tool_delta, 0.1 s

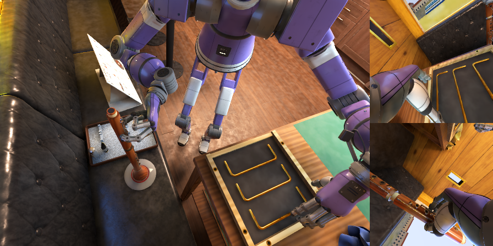R -134 456 233, -86 1 -52, 52 3 -86, 23, tips 14 27 124, 24 64 126, 6 65 125, -10 43 56. L 385 489 67, 1 100 0, 72 -1 70, 96, tips 15 12 123, 21 -106 124, 4 -106 125, -13 -107 122. Base. Camera 936, 8 86 51, 100 -9 0

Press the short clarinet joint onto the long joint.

R502496500500500504486t505534486i497479492m500484493r500500500 L500500500
